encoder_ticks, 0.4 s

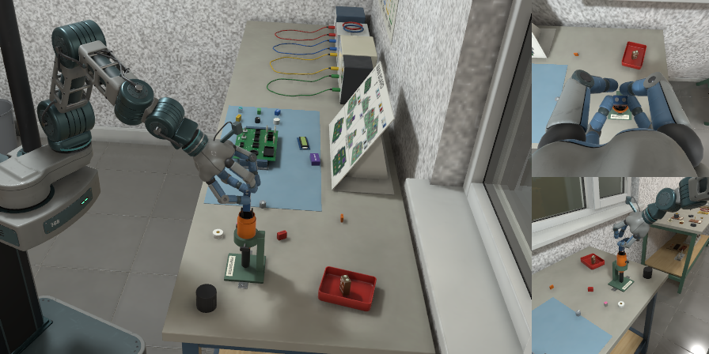R joints -79 98 20 99 -32 19 114, 639 161 253, 67 30 -68, -14 -84 -52, 27, tips 0 -19 153, 11 0 150, 0 28 157, -28 0 157. Torso joints 587. Camera 1153 -872 1059, -35 76 -56, 90 44 4
1145,3158,2273,3180,1687,2263,3347,27,0,-19,153,11,0,150,0,28,157,-28,0,157,587

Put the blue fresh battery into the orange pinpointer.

1144,3159,2294,3196,1691,2234,3326,14,0,-21,154,13,0,151,0,12,150,-12,0,150,587
